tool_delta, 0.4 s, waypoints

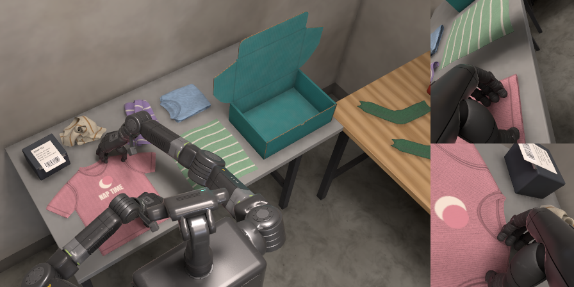R -317 1544 1075, 0 100 1, -100 0 -4, 47, tips 15 16 124, 21 77 125, 4 78 125, -12 78 122, -27 80 109. L -153 1544 838, 0 100 1, -60 1 -80, 47, tips 15 -15 124, 21 -77 125, 4 -78 125, -12 -78 122, -27 -81 109. Base. Camera 1560, 3 80 60, 100 -3 0

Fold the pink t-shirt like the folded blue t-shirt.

R500499503500500500492t500505500i500496500m500496500r500495500l500494500 L499500503500500500490t500495500i500505500m500506501r500505500l500506500 B500500500
